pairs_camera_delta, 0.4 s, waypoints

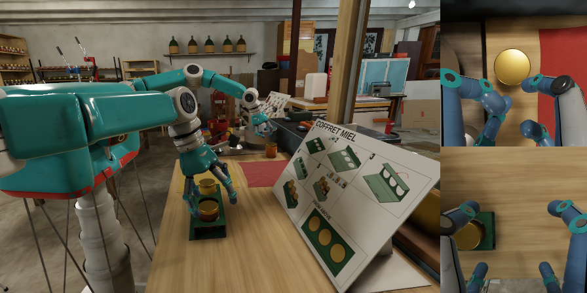R -15 112 505, 35 89 30, -61 46 -64, 99, tips 0 -56 123, 57 0 123, 0 56 123, -57 0 123. L 227 -54 1122, 39 86 32, 71 -6 -71, 19, tips 0 21 120, 19 0 91, 0 -11 123, -19 0 91. Base. Camera 1219, -3 -95 -31

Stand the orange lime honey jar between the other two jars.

R: position x=+1 y=+1 z=+0 rotation rx=+0.2 ry=+0.4 rz=+0.2 grip=+1 thumb thumb_x=+0 thumb_y=+0 thumb_z=+0 index index_x=+0 index_y=+0 index_z=+0 middle middle_x=+0 middle_y=+0 middle_z=+0 ring ring_x=+0 ring_y=+0 ring_z=+0 | L: position x=-1 y=+1 z=-1 rotation rx=-0.7 ry=-0.6 rz=+0.1 grip=+90 thumb thumb_x=+0 thumb_y=+46 thumb_z=+5 index index_x=+46 index_y=+0 index_z=+34 middle middle_x=+0 middle_y=-57 middle_z=+2 ring ring_x=-46 ring_y=+0 ring_z=+34 | base forward=-1 left=+0 turn_left=+0.0
